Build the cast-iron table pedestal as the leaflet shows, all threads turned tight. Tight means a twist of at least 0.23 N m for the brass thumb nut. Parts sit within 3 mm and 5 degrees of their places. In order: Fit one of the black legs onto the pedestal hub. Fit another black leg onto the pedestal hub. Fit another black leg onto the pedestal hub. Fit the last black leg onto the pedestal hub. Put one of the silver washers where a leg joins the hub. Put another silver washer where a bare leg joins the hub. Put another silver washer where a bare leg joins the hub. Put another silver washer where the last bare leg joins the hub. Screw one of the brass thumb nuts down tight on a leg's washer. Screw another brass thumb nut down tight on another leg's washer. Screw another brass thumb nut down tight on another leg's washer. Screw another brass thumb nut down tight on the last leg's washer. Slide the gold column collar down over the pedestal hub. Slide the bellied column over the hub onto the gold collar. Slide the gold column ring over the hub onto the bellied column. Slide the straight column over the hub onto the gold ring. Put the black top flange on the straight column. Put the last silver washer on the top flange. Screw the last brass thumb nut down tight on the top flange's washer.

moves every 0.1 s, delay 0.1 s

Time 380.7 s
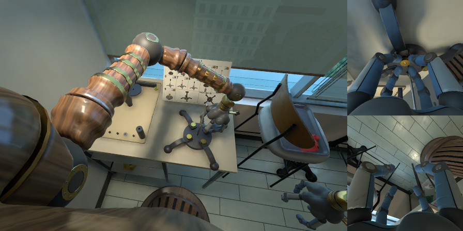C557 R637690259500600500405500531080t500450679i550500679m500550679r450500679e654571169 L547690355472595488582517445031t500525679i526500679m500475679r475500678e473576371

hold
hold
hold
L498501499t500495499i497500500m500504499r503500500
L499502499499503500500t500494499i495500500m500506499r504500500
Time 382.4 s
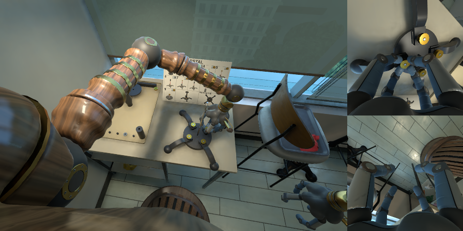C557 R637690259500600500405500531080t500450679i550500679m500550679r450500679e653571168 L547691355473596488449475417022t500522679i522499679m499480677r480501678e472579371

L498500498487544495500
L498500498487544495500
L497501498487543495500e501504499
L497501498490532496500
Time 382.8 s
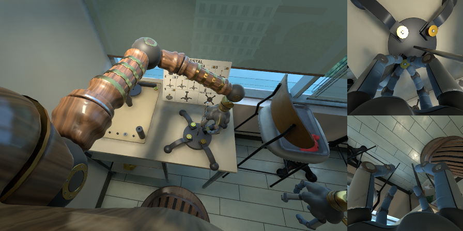C557 R637690259500600500405500531080t500450679i550500679m500550679r450500679e653571169 L547691355473596489408471473021t500520679i522499679m499480677r480501677e472580371

L497501498495514499500
hold
Li487503493m503511495
Lt500493496m503510495r508498496
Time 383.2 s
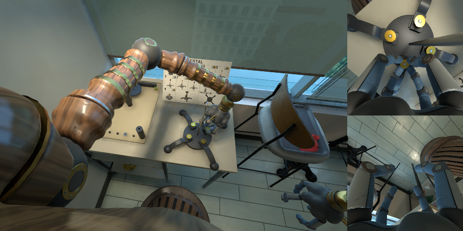C557 R637690259500600500405500531080t500450679i550500679m500550679r450500679e653571169 L548691355473595488404473503021t500520678i522500679m499479678r481500677e472580371

Lt500497498i494501497m501505498r504499498
L497502498500500500500t500501500i500499500m499500500r500501500
Li501499500m500499500r499501500
Lt500502500i502500500m500498500r499500500
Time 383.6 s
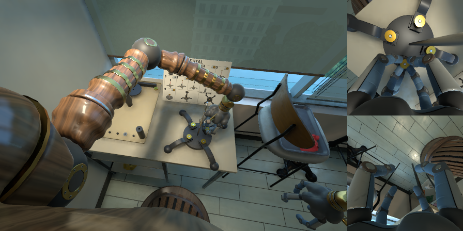C557 R637690259500600500405500531080t500450679i550500679m500550679r450500679e653571169 L548691355473595488404473504022t500520678i522500679m499479678r480500677e472580371

Lt500502500i502500500m500498500r498500500
Lt500504500i503500500m500497500r497500500
hold
L498499499500499500500
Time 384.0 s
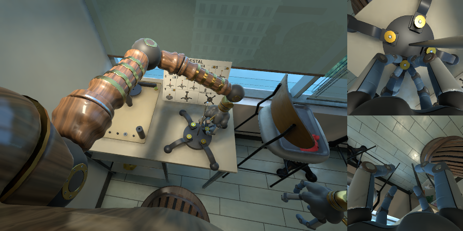C557 R637690259500600500405500531080t500450679i550500679m500550679r450500679e653571169 L547691355472595488404473504028t500523678i525500679m499475678r477500678e472580371

L499496499503488501500r500500499
L501492500509470504500r501500500e503494500
L501491501512459505500t500501500r500500501e505492500
L500495500512457505500r498500501e505497499
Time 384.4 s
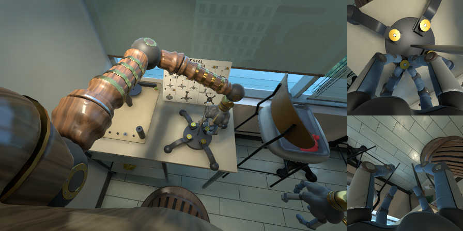C557 R637690259500600500405500531080t500450679i550500679m500550679r450500679e654570169 L548690355472595488406471481031t500525678i526500679m499474678r476500677e472579371

L498498498512457506500t500502501m501500500e503498499
L498499499513456505500
L499499499513456505500m501499500e502497500
L499499499513456505500i501500500r499500500
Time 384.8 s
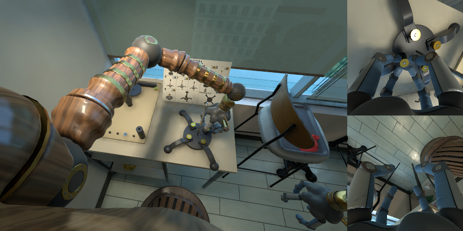C557 R637690259500600500405500531080t500450679i550500679m500550679r450500679e653571169 L548689355472595488442473423032t500526679i526500679m500474678r475500678e472578371

L499499499513457506500
L499500500512457505500e504498499
L499500500512456505500
L499499499513456505500e505498499
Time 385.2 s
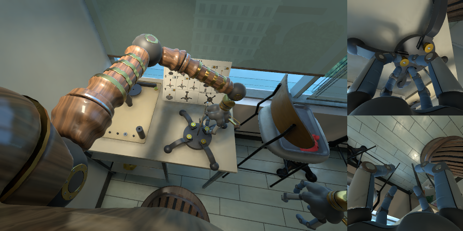C557 R637690259500600500405500531080t500450679i550500679m500550679r450500679e653571169 L548689355472595488506489401033t500526679i527500679m500473678r474500678e473576371

L498499498513457505500
L498500499512457505500r499500501e505499499
L497504499512456505500
L497505499511462505500e504500499
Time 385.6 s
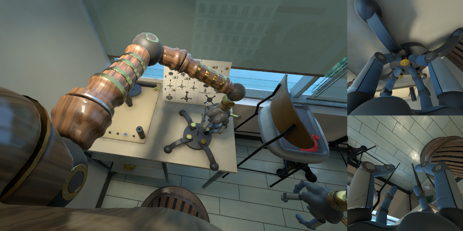C557 R637691259500600500405500531080t500450679i550500679m500550679r450500679e654571169 L548690355473595488566510426033t500526679i527500679m500473678r474500678e474575371

L497503499506479503500
L499500500502494501500
L499499500
hold
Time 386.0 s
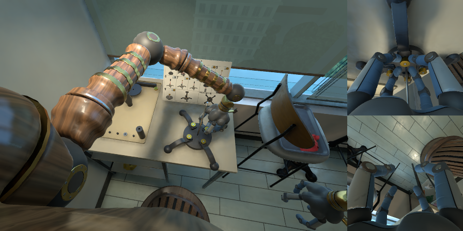C557 R637690259500600500405500531080t500450679i550500679m500550679r450500679e653571169 L547691355472595488587520455033t500526679i527500679m500473678r473500679e474575371

Lt500496500i496500500m500503501r504500500
L499501500500500499500t500495500i495500500m500504501r506500500
L499502500499506498500t500495500i495500500m500505500r506500500
L498501500494523497500t500501500i500501500m500506500r506500500
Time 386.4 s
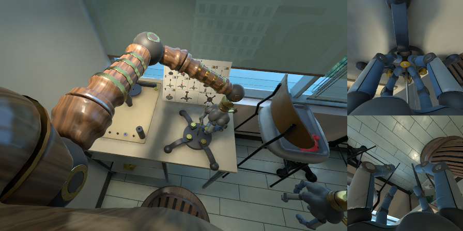C557 R637690259500600500405500531080t500450679i550500679m500550679r450500679e653571169 L547691355473595488587519454027t500523679i524499679m500476679r477500679e474575371

L498500499489539495500i501501500m500506500r501500500e502505499
L498500499487545494500t500496498i495501498m500503498r505500497
L499500499487545494500t500492497i490500496m500508495r509499495e501504499
L499500499487545494500t500489495i485500493m501512492r514499492
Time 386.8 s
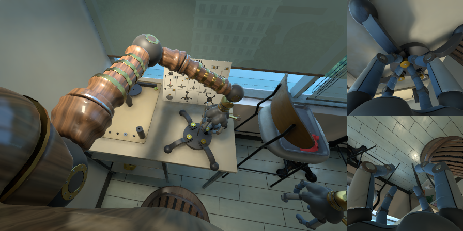C557 R637690259500600500405500531080t500450679i550500679m500550679r450500679e654571169 L547692355473596488548502412024t500523679i524500679m499479679r479501679e473577371

L499499499487544494500e502504499
L499499499488544495500t500490495i486501493
L499499499488544495500e501502499
L499498499487544494500m501510495r512499494
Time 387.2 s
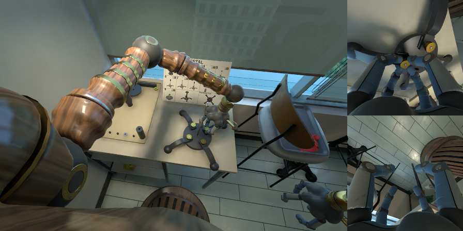C557 R637690259500600500405500531080t500450679i550500679m500550679r450500679e654571168 L547692355473596488482483403022t500522679i523499679m499481677r480501678e473578371

L499498498487544495500e501504499
L498499498487543495500
L498500498487543495500e501502499
L498500498487544494500
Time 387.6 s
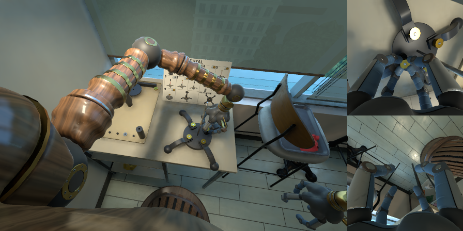C557 R637690259500600500405500531080t500450679i550500679m500550679r450500679e653571168 L547691355473596488425471440021t500521679i522499679m499480677r480500678e472579371

L498500498487544494500i486503493m501510496e502504499
L498500498488540495500
L498501498493525497500
Li486502492m502511494r511499495
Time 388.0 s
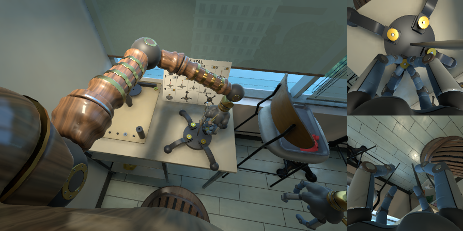C557 R637690259500600500405500531080t500450679i550500679m500550679r450500679e653571168 L548691355473596488404473499021t500520678i522499679m499480678r481500678e472580371

L497501498499501500500
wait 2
Lt500494497i489501494m502508496r508499496
Lt500498499i496500498m501503499r503500499
Lt500501500i501500500m500499500r499500500
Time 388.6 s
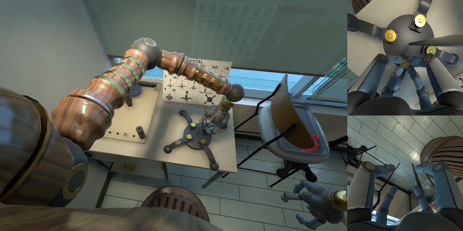C557 R637690259500600500405500531080t500450679i550500679m500550679r450500679e653571169 L548691355473596488404473503022t500520678i522499679m499479678r480500678e471580371

Lt500501500i501500500m500499500r499500500
Lt500502500i502500500m500498500r498500500
Lt500503500i502500500m500498500r498500500
Lt500503500i503500500m500497500r497500500
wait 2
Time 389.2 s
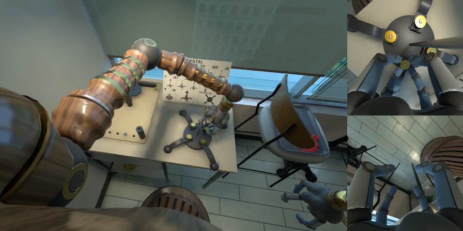C557 R637690259500600500405500531080t500450679i550500679m500550679r450500679e654571169 L547691355473596488404473503028t500524678i525499679m498476678r477500678e471580371

Lt500501500m501499500r499500500
L499499500501497501500i500501500r499500500
L499496500506481503500t500502500i501501500r498500500e506498499
L500493500511464504500m501499500e504494500
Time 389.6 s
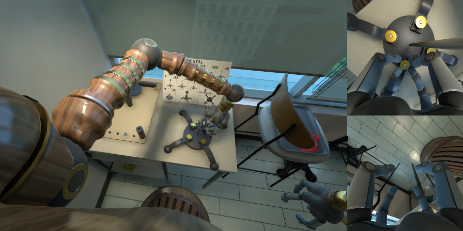C557 R637690259500600500405500531080t500450679i550500679m500550679r450500679e654571169 L547691355472595488404472497031t500525678i526499679m499474678r475500678e472580371

L500495500512457505500e503495500
L499498499512456505500t500501500e502498500
L498500496513455506500t500502501
L498499499513455505500e504499499
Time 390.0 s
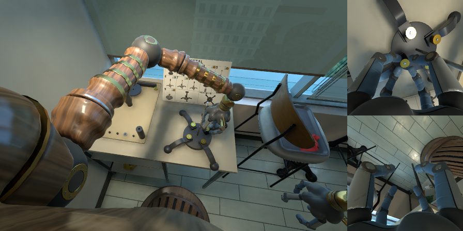C557 R637690259500600500405500531080t500450679i550500679m500550679r450500679e653570168 L547690355473595488429471435034t500527678i527500679m500473678r473500678e472578371

L498501499513456505500
L498502500513458504500e501498500
L497503499511467499500
L497500499509477493500
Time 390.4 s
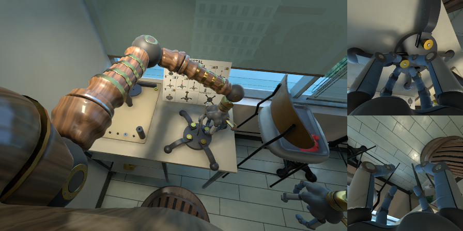C557 R637690259500600500405500531080t500450679i550500679m500550679r450500679e654571169 L547691355474596489486485402034t500527679i527500679m500473678r473500678e472577371

L496500498508485489500
L496500498507490489500e478495505
L497500498504495493500e487495503
hold
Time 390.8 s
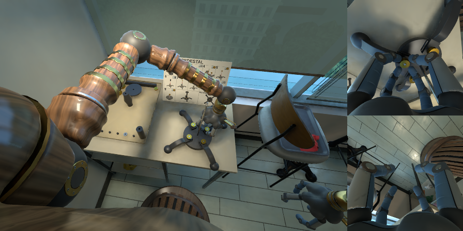C557 R637690259500600500405500531080t500450679i550500679m500550679r450500679e654571169 L547691355489599496506497400034t500527679i527500679m500473678r473500678e463575374

hold
hold
L499501500t500498500i498500500m500502500r502500500
L499501500t500496500i495500500m500504500r504500500
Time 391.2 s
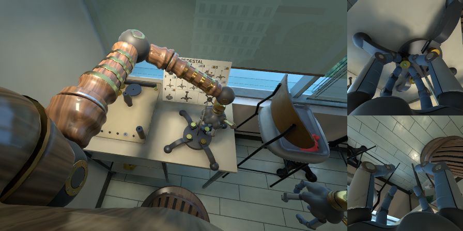C557 R637690259500600500405500531080t500450679i550500679m500550679r450500679e653571169 L547691355490599496506497400034t500527679i527500679m500473678r473500678e461574374

L499501499t500496500
L499500499499503500500t500496500i495500500m500504500r504500500
L499499499498520499500t500496500i495500500m500504500r504500500
L499499500497537498500t500501500i500501500m500504500r504500500e502497500
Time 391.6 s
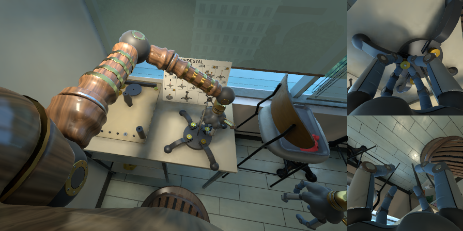C557 R637690259500600500405500531080t500450679i550500679m500550679r450500679e654571169 L547692355490599496500495400025t500522679i522499679m500478679r477500679e462575374

L499500500497531498500t500498499i497501498m500502499r503500499
Lt500489494i484501491m500514492r514499492
L499500499500502500500t500481489i474500484m500524485r525499484
L499499499t500484491i478500487m500520488r521499487
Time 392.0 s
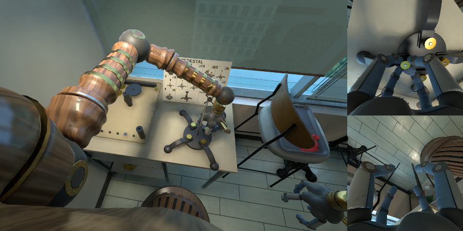C557 R637690259500600500405500531080t500450679i550500679m500550679r450500679e654571169 L547692355491599496466493406022t500521679i521500678m500480678r479501678e462574374

L499498499500500500500i478500487m500520488
Lm500521488r522500487
L499498500499506500500t500484491i477501486m500522487
L499498499498524499500t500483491i476501486r523500486e502497500
L499498499497537498500
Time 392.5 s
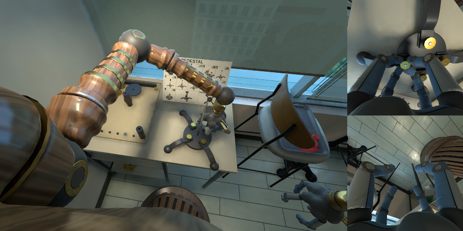C557 R637690259500600500405500531080t500450679i550500679m500550679r450500679e654571168 L547692355490599495462492408021t500521678i520500678m500480678r480501678e462575374

L499498499497527499500t500481489i473501483m501525484r526499483
L499498500499510500500t500479487i470501481m501528482r529499481
L499498500500502500500
Li470500481m500527482r528500482
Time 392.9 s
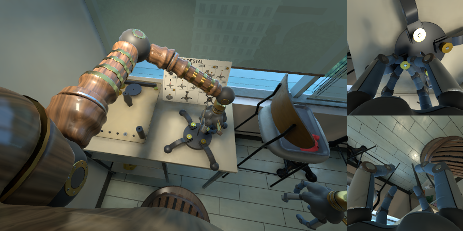C557 R637690259500600500405500531080t500450679i550500679m500550679r450500679e654570168 L547692355490599496431490428021t500521678i520500678m500481677r480500678e462574374

Lt500483490i475500485m500522486r523500486
Lt500493496i490500495m500509495r509500495
Lt500501500i501500500m500499500r499500500
Lt500501500i501500500m500499500r499500500
Lt500501500i501500500m500499500r499500500
Lt500501499i501500499m500498499r498500499
Lt500502499i502500499m500497499r498500499
Lt500502499i502500499m500498500
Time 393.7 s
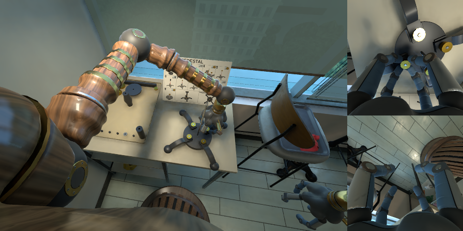C557 R637690259500600500405500531080t500450679i550500679m500550679r450500679e654570169 L548692355490599496431490428026t500524679i523500679m500478678r477500678e462574374

L498500499500498500500e502497500
L498499499502482500500t500501501i502500501m500498501r498500501e501498500
L499497499504464501500i502500501
L499497499504456502500m500498501e501505499
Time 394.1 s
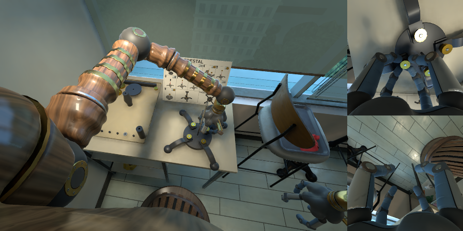C557 R637690259500600500405500531080t500450679i550500679m500550679r450500679e654570169 L547691355491599496440491421031t500526678i525500678m500476678r476500678e463573374

L498499499504454502500r499500501e494515499
L499499499504461501500e489531497
L498499499502479501500t500501500
Lr499500500
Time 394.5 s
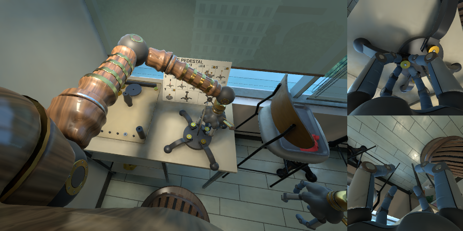C557 R637690259500600500405500531080t500450679i550500679m500550679r450500679e653571169 L547691355490599496501496400032t500526679i526500679m500474678r474500679e459580374

hold
L500500499
Lt500495500i496500500m500504500r505500500
L498501499i495500500
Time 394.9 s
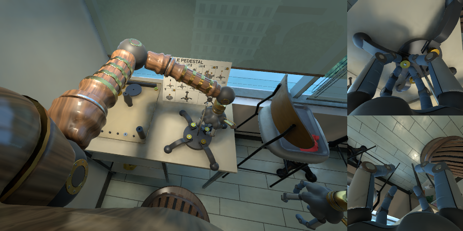C557 R637691259500600500405500531080t500450679i550500679m500550679r450500679e654571169 L547692355490599496506496400033t500527679i526500679m500474678r473500679e459582373

L498502499t500495500i495500500m500504500r505500500
Lt500495500i495500500m500505500r505500500
L499500500499507499500t500499500i500500499r505500500
L499500500498525498500t500494496i491500495m500508495r509500495
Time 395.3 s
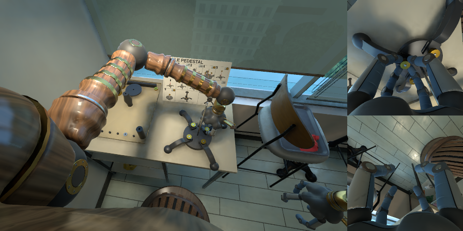C557 R637691259500600500405500531080t500450679i550500679m500550679r450500679e654571169 L547692355490599496505496400024t500522680i522500679m500478679r478500679e459582373

L498500500497537498500t500485491i479500488m500519488r521499487
L499500499498527499500t500478486i470500481m500528481r530498479e505497500
Lt500478487i470501481m500528482r530499480
Lt500481489i474501484m501525485r527499483
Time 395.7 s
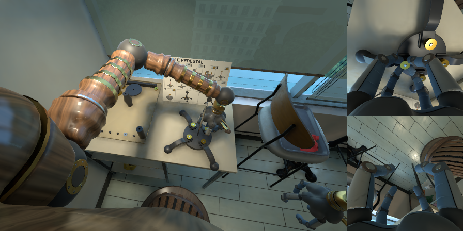C557 R637690259500600500405500531080t500450679i550500679m500550679r450500679e654571169 L547692355491599496467493406021t500521678i520500678m500480677r480501678e459582373

Lt500480488i472501482m501527483r528499481
Lt500479487i471501481m501528482r530498480
hold
hold
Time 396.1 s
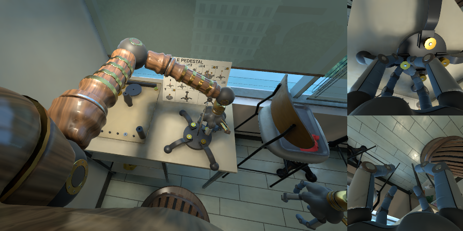C557 R637690259500600500405500531080t500450679i550500679m500550679r450500679e654571169 L547692355491599496466493406020t500520678i520500678m500480677r480501678e459581373

L499498500
hold
hold
L499498499498520499500
L499498499496539498500e506495500
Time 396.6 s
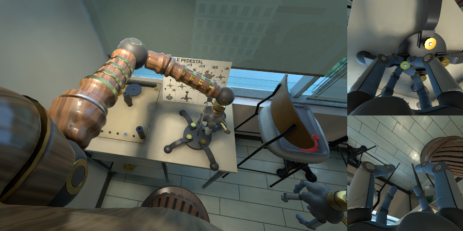C557 R637690259500600500405500531080t500450679i550500679m500550679r450500679e654571169 L547692355491599496466493406020t500520678i520500678m500480677r480501678e459581373

L499498499497532499500
L499498499499513500500
Lt500483490i475502485m502523486r525499484
Lt500484491i477502487m502522488r523498486
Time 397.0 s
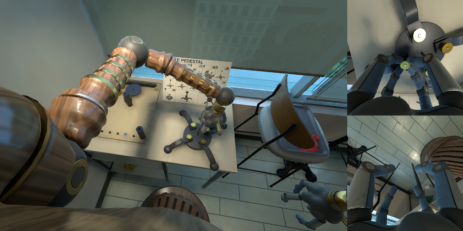C557 R637691259500600500405500531080t500450679i550500679m500550679r450500679e654571169 L547692355491599496431491428020t500520678i520500678m500480677r480501678e460580373

hold
Lt500492496i489501494m501510495r511499494
Lt500500499i500500499m499500500r500501500
Lt500501500i501500500m500499500r499500500
Lt500501500i501500500m500499500r499500500
Lt500501499i501500499m500498499r499500499
L499499500t500503499i502500499m500497499r498500499
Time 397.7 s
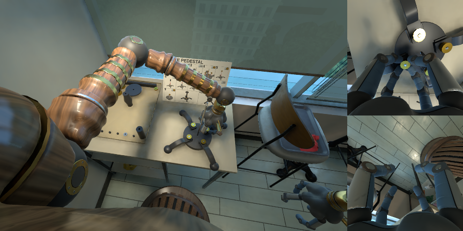C557 R637690259500600500405500531080t500450679i550500679m500550679r450500679e654571169 L547692355490599496432491428025t500523679i523500679m500478678r478501679e460580374

Lr497500499
Li502500500m500499500
L500498500497501507500t500501501i502500501m500499501r498499501
L502496501492500517500i502500501m500498501r498499501
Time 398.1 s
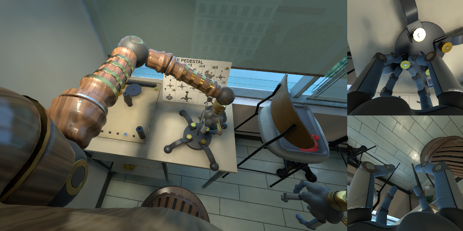C557 R637690259500600500405500531080t500450679i550500679m500550679r450500679e654571169 L547692355490599496432490428030t500526678i524500678m500476677r475501678e460580374

L503493500495486517500e540502491
L503491499505467511500e519495496
L500493500512457507500e507495499
L498497500513455506500e504499499
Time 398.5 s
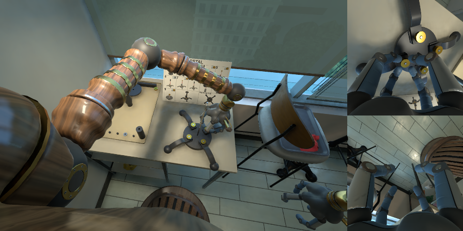C557 R636691259500600500405500531080t500450679i550500679m500550679r450500679e653571169 L548689355473595487454476415033t500526679i526500679m500474678r474500679e471579371

L498499500513455505500
L498499499513456505500e502498500
L498502499513456506500
L498505499513456506500e504499499
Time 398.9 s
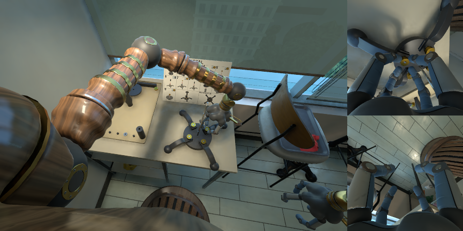C557 R637690259500600500405500531080t500450679i550500679m500550679r450500679e654571169 L548689355473595488521493403033t500526679i526500679m500474678r473500679e472578371

L498505498509468504500
L498501499504487501500
hold
hold
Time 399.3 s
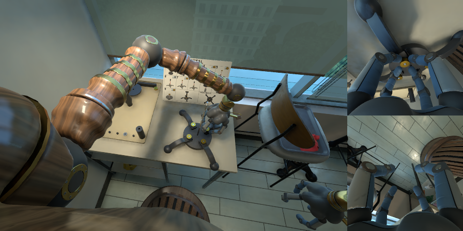C557 R637690259500600500405500531080t500450679i550500679m500550679r450500679e653570169 L548690355473595488562508422033t500526679i526500679m500474678r473500679e473577371

L498501499t500499500i499500500r501500500
L498502499499503500500t500495500i496500500m500504500r505500500
L498502500494519498500
L499500500490536495500t500495500i495500500m500504500r505500500e501503499
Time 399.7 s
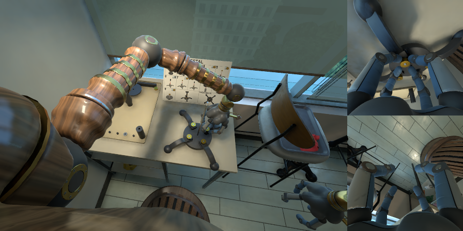C557 R637690259500600500405500531080t500450679i550500679m500550679r450500679e654570169 L547691355472595488561507421031t500525679i525500679m500474678r475500679e473578371

L498499499488543494500t500500499i501501500m500504500r505500500
L498499499487545494500m500504500r500500499e501503499
L498500500487545494500t500501499m500502500
L499500500487545494500t500495498i493500497m500504497r506499497e502503499
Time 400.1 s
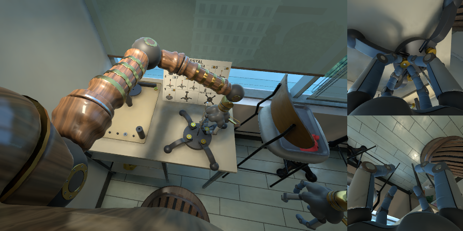C557 R637690259500600500405500531080t500450679i550500679m500550679r450500679e653571169 L547691355473595488504488401025t500523679i524500679m500478679r479501679e472580371

L499500499487545494500t500491497i487500495m501508495r511499496
L499499499487545494500t500488495i484501492m503512493r514500493e502502499
L498499499488545494500i484504493m505512494r513499494
L499499499488545494500t500492496i485505493m507513494e503502499
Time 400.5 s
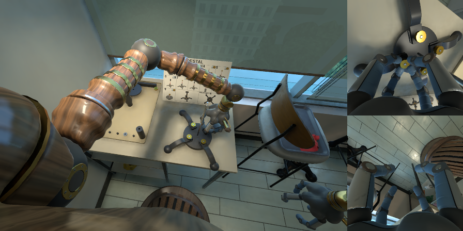C557 R637690259500600500405500531080t500450679i550500679m500550679r450500679e654571168 L547691355473595487440473425022t500521678i523497679m496479678r481502678e471580371

L499499498487545495500i485506493m508512494r511496495
L498500498487545495500m509512493r511495494e502502499
L498500498489536495500i486507492m509511494r512493493
L498500498495519497500i485508492m510511495r512492494
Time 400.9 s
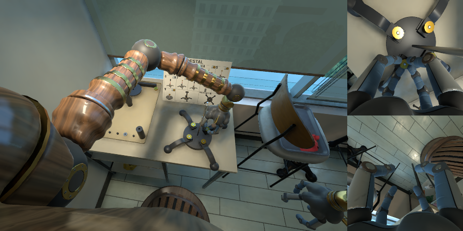C557 R637690259500600500405500531080t500450679i550500679m500550679r450500679e653571168 L547691355472595488405471486019t500519677i522496679m495480678r482504678e471581371

Lm511511495r511490494
Li486509493r511489494
L498501498499500500500
Lt500495498i486510492m512511494r511489494
